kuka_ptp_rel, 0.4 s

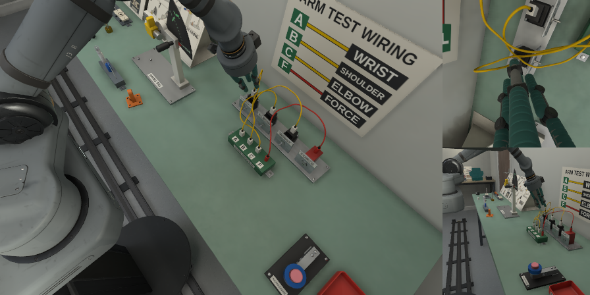R joints -62 70 49 89 3 19 14, 679 73 155, 43 -2 -90, -50 -84 -22, 28. Torso joints 811. Base. Camera 231 -270 706, 33 36 -87, 75 -67 1

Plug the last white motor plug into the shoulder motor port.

PTP_REL {A1 -0.50, A2 0.99, A3 -14.61, A4 5.43, A5 -4.67, A6 10.65, A7 -1.07}
